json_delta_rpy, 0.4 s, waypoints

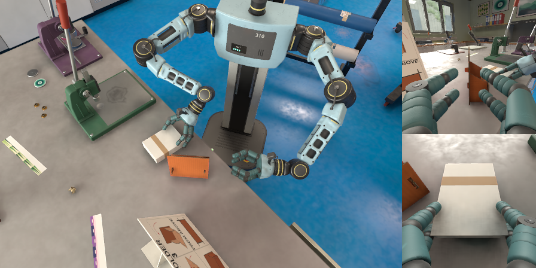R 505 -209 35, 63 -43 -65, -57 -82 0, 80, tips 19 -49 133, 19 48 134, -19 61 131, -19 -60 131. L 619 74 137, 22 -97 0, -97 -22 -2, 31, tips 19 23 131, 19 -23 131, -19 -23 131, -19 23 131. Base. Camera 1109 90 1060, -52 -16 -84, -30 96 1

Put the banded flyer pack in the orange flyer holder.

{"right": {"position": {"x": 2.2, "y": -1.8, "z": 7.3}, "rotation": {"roll": -0.1, "pitch": 0.0, "yaw": 0.0}, "grip": 0.88, "thumb": {"thumb_x": 0.2, "thumb_y": -10.8, "thumb_z": -2.9}, "index": {"index_x": 0.0, "index_y": 10.7, "index_z": -4.0}, "middle": {"middle_x": 0.0, "middle_y": -6.0, "middle_z": 0.1}, "ring": {"ring_x": 0.0, "ring_y": 5.3, "ring_z": -0.1}}, "left": {"position": {"x": 0.4, "y": -0.2, "z": -0.1}, "rotation": {"roll": 0.0, "pitch": -0.1, "yaw": 0.9}, "thumb": {"thumb_x": 0.0, "thumb_y": 0.2, "thumb_z": -0.2}, "index": {"index_x": 0.0, "index_y": 0.0, "index_z": -0.1}, "middle": {"middle_x": 0.0, "middle_y": -0.1, "middle_z": 0.0}, "ring": {"ring_x": 0.0, "ring_y": 0.0, "ring_z": -0.1}}, "base": {"forward": 0.0, "left": 0.2, "turn_left": 0.0}}
